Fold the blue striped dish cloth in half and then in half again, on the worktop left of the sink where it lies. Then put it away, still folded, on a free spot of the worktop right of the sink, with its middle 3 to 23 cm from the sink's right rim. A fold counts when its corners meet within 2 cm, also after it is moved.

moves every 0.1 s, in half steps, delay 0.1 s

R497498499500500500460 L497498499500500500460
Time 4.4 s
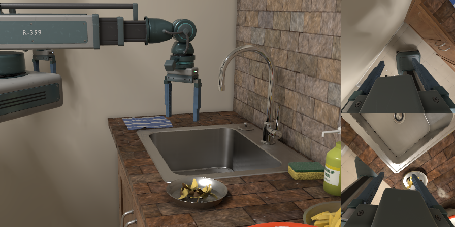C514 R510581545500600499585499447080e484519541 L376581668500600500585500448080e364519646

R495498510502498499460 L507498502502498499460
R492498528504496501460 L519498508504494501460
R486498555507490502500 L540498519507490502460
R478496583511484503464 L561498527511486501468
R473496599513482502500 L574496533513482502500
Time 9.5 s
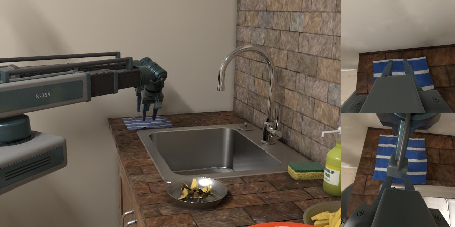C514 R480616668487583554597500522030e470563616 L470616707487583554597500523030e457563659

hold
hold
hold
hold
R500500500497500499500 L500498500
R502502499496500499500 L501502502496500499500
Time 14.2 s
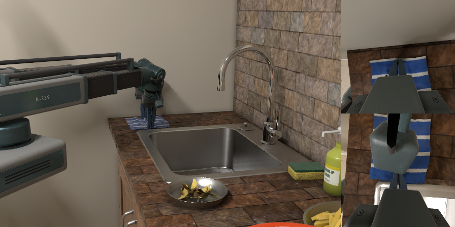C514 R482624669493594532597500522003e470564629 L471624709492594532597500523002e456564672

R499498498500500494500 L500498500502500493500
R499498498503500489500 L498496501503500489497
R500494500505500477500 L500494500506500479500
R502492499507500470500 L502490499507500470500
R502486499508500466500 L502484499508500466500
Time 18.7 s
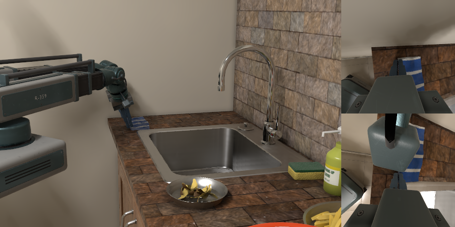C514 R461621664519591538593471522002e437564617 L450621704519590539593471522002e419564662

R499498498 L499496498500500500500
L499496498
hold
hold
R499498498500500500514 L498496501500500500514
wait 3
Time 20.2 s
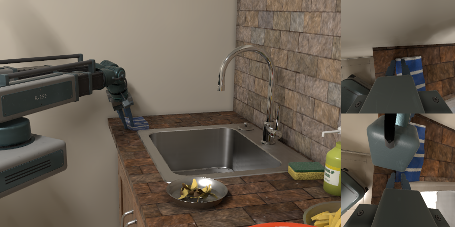C514 R461622663518591538594472522016e437564617 L450622704518591538594472522016e420564662

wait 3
R499486498e503490501 L499486498e500490500
R499470498e503474501 L499470498e500474500
R497454499e502462499 L499454498e499462498
R497448499e499456498 L497446499e499456496
R498448501e502456499 L497448499e499456498
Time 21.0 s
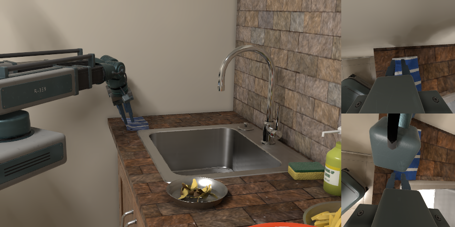C514 R461615663518591538594472522016e437559617 L450615704518591539594472522016e420559662

R500456500e503458503 L499456498e501458502
R499472498e503474501 L499472498e501474502
hold
hold
hold
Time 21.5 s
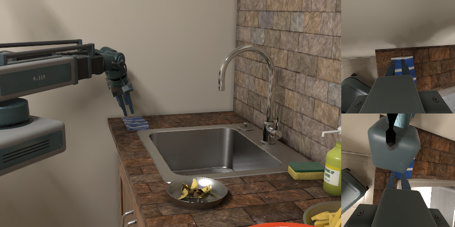C514 R461608663518591538594472522016e437551617 L450608703518591538594472522016e420551662

hold
R499498503499506504500 L491498492
R500500506500512506500 L482500483496500501500
R503502510499520511500 L471502467494500502500
R504504511498528513500 L461504456493500504500
R505504515497532516500 L456504449491500505500
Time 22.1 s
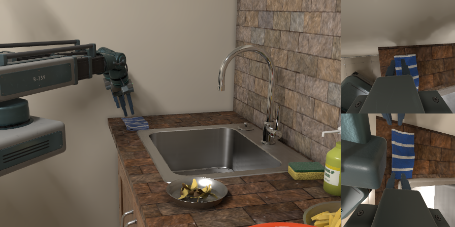C514 R461609665517592536596477514016e438551620 L446609700517592536594474522016e417551660

R503504516497534516500 L457504451491500505500
R505504515497534516500 L455504451491500505500
R505504515497534516500 L454504449490500503500
R505504515496534514500 L455504451490500503500
R503502516495534512500 L454504449491500505500
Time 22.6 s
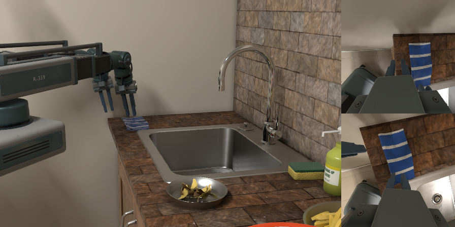C514 R463611669513595528598492483016e442551629 L435611687514595529595479524016e408551651

R503502516495536512500 L456504449491500505500
R505502515495536512500 L456502449491500505500
R504502513494534513500 L455502451491500505500
R505502515494534513500 L455502451490500503500
R505500515495536510500 L457502451490500503500
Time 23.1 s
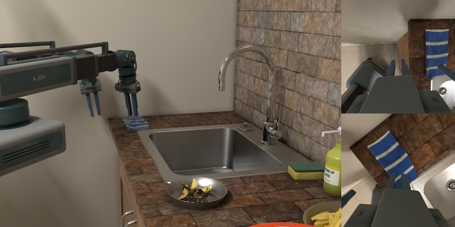C514 R464612674510598520587501451016e446551639 L423612673509597521596485526016e398551643

R503500516495536510500 L454502449491500505500
R503500516495534510500 L456500449491500505500
R505500515492536509500 L456500449491500505500
R505500515492536509500 L456500449491500505500
R505498515494534506500 L455500451490500503500
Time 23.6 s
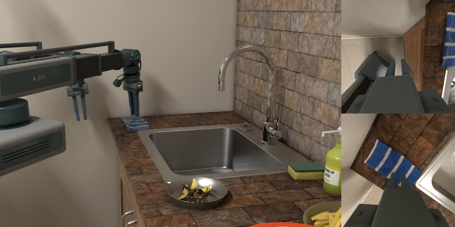C514 R466613679506599512565505425016e450551648 L411613660506599512596491527016e389551634

R504498513494536506500 L455500451490500503500
R502498514492536507500 L454498449491500505500
R505498515492534507500 L456498449491500505500
R505498515493534504500 L460498452491500505500
R503496510495526504500 L468498464
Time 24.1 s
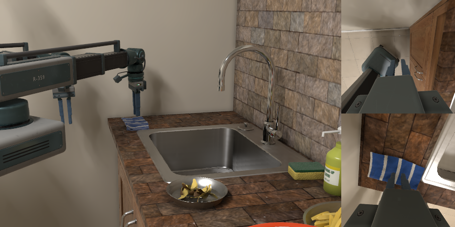C514 R467614683501600503537503407016e454551658 L399614646502600504596497527016e379551626

R502496506496518501500 L479498475496500501500
R501496502498508501500 L489498487
hold
hold
hold
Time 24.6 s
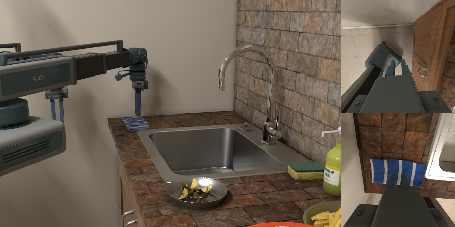C514 R468614685500600500523500403016e456551662 L394614641501600500596499527016e375551623

hold
R497496499500500500540
R496496499
hold
R496496501
hold
R497496499
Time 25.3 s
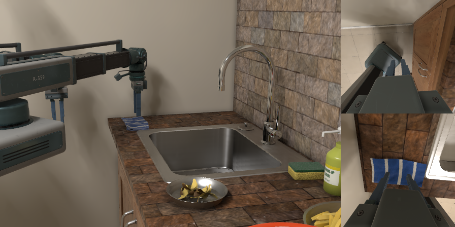C514 R467614685500600500523500403055e456551662 L394614641500600500596499527016e375551623

hold
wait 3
R499502498 L499502498
R499514498e500518500 L499516498e501518502
R499530498e500532500 L497530499e501532502
R499536498e500538500 L498536501e501538502
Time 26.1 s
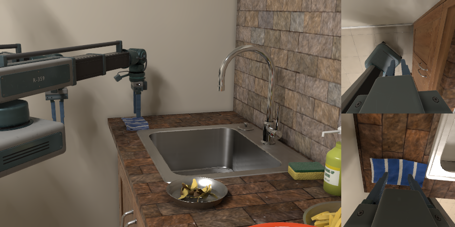C514 R467616685500600500523500403056e455553662 L394615640501600500596499527016e375553623

R499530498e500532500 L499530498e501532502
R497514499e500518500 L499514498e503518501
hold
hold
hold
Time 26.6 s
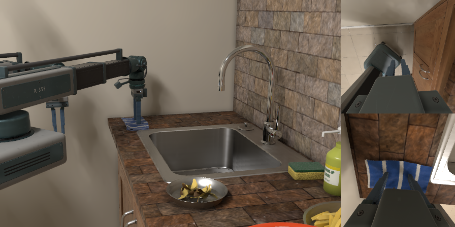C514 R467622685500600500523500403056e455559662 L394622641500600500596499527016e375559623

hold
L499498498
R499498498
R499500498 L499502498
R499502498 L499504498
R500504500 L499504498
R500504500 L497504499
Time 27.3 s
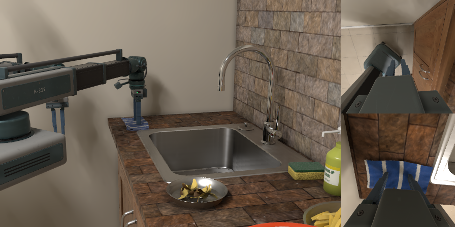C514 R467623685500600500523500403056e455560662 L394623641500600500596499527016e375560623

R499504498 L497506499
R499506498 L499506498
R499506498 L499506498
R499498498 L499498498
hold
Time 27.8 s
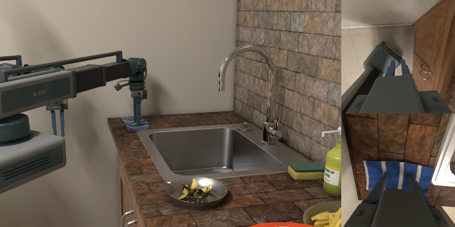C514 R467624685500600500523500403056e456562663 L394624640501600500596499527016e375562623

hold
hold
hold
R499498498500500500492 L500498500
hold
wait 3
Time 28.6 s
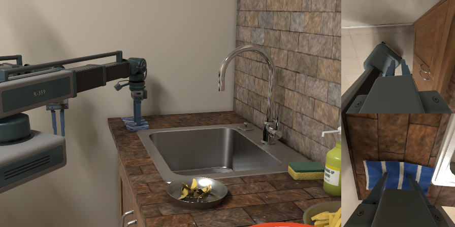C514 R467624685500600500523500403051e455562662 L394624640501600500596499527016e375562623

R500498500500500500492
hold
R500498500500500500492
hold
R500498500500500500492
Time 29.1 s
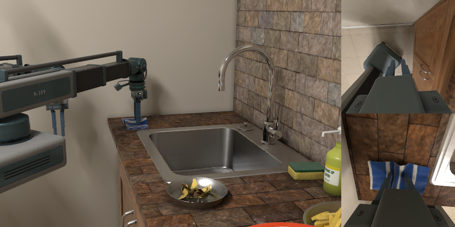C514 R467624685500600500523500403034e455562662 L394624640501600500596499527016e375562623

hold
R499498498500500500492
hold
R499498498500500500492
hold
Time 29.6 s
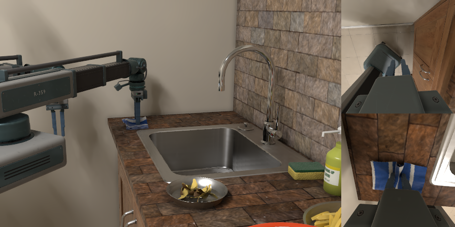C514 R467624685500600500523500403013e455562662 L394624640501600500596499527016e375562623

R498498501500500500495
hold
R500498500501500502497
hold
R500498500500500500497
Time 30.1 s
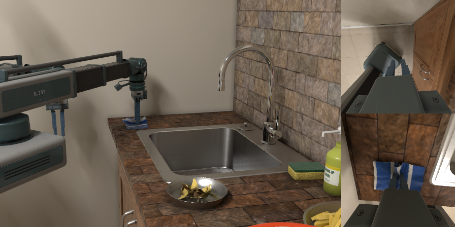C514 R467624685500600500523500403008e456562662 L394624640501600500596499527016e375562623

hold
hold
R498498501504500501500
R498496501511500503500
R499494503521500506500
R498492507530500507500
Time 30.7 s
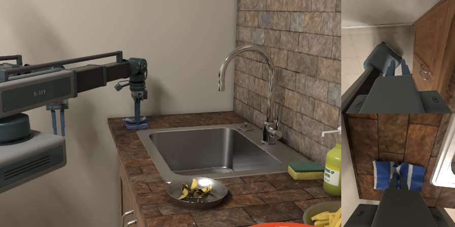C514 R467624685499600505523506403007e456562660 L394624640501600500596499527016e375562623

R497486511533500506500
R495480512534500508500
R492476515532500509500
R493472519532500509500
R493468523533500506500
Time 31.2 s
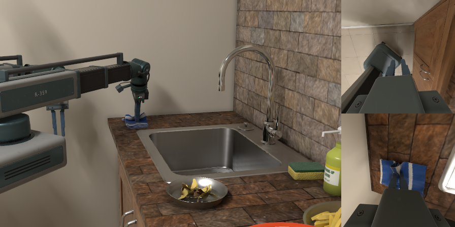C514 R466621689492594534521535409007e458562646 L394624641500600500596499527016e375562623

R493464525533500506500
R492460528532500509500
R491456532532500509500
R489452537532500507500
R489452537530500507500
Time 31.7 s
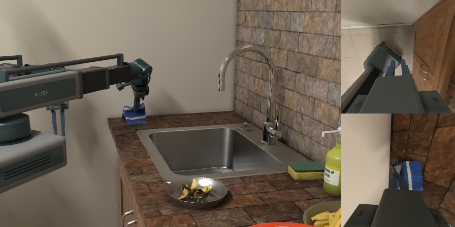C514 R464611697485578561518562424007e460562638 L394624641500600500596499527016e375562623

R492460528523500505500
R493470519516502503500
R495484510
R497492503503500501500
hold
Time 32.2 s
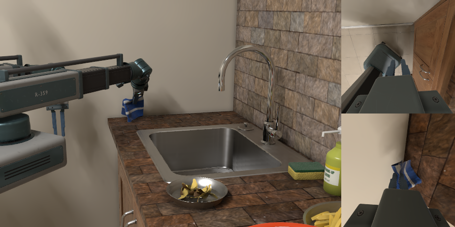C514 R463604703483567572515574434007e459562637 L394624641500600500596499527016e375562623

hold
hold
hold
hold
R497496499
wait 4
R500504494495500497500
R501512485491500497500
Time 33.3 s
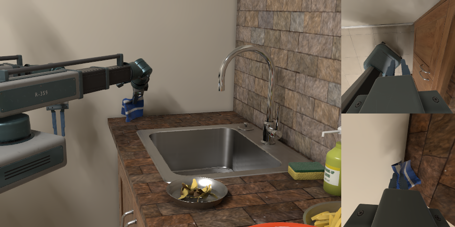C514 R463604703483567572515574434007e459562637 L394624641500600500596499527016e375562623

R502520474484500497500
R507528462479500494500
R511532448475500493500
R513532437475500493500
R511530444475500495500
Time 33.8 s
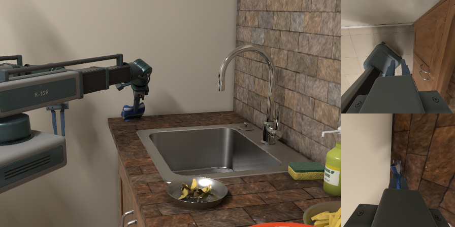C514 R465612694486580559518561422007e459562636 L394624641500600500596499527016e375562623

R508528453473500494500
R509526462473498494500
R507524464473498494500
R506520467475500493500
R505516469475500493500
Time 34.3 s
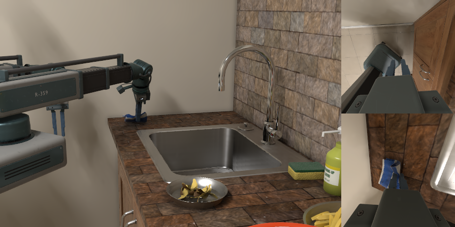C514 R468620682491592538521539410007e460562636 L394624641500600500596499527016e375562623

R504510472482500495500
R503504476489500497500
R501500485493500498500
hold
hold
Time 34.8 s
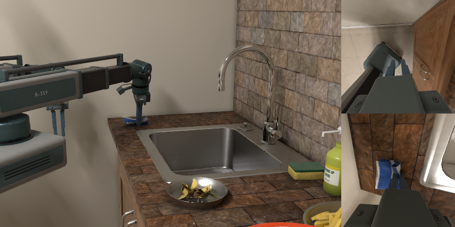C514 R469622676494596526522527406007e459562638 L394624641500600500596499527016e375562623

hold
R499496498500500500540
R499496498500500500540
R499496498500500500540
R497496499500500500540
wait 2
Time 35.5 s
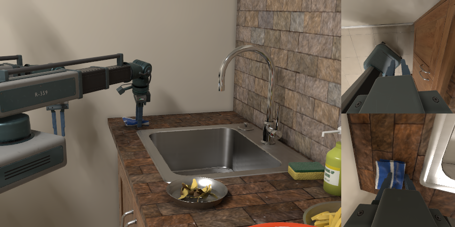C514 R469622676493596526522527406041e459562639 L394624641500600500596499527016e375562623

hold
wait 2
R499496496502500499500
R498494492
R498494488504500501500
R498494486504500501500
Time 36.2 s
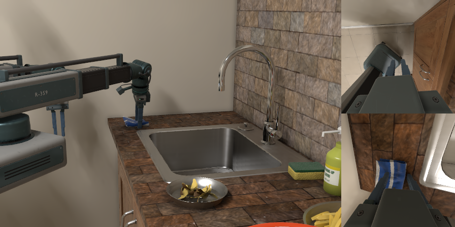C514 R469622676494596527522528406052e459562638 L394624641500600500596499527016e375562623

R496494487504500501500
R497494490
R498494494503500501500
hold
R499496498
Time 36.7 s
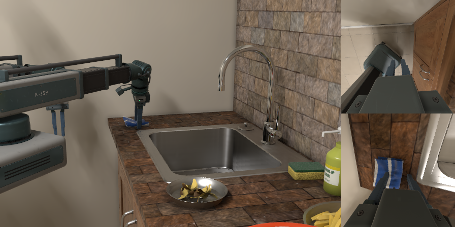C514 R468621673493595530521531407052e459562633 L394624641500600500596499527016e375562623

hold
R499498498
R499500498495500497500
R499502498491500497500
R497506499484500497500
R497508499477500495500
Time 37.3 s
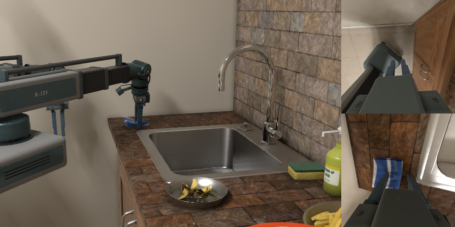C514 R469622673494596526522526406052e458562635 L394624641500600500596499527016e375562623

R498508501475500493500
R498506501477500495500
R498502501482500497500
R498500501489500499500
hold
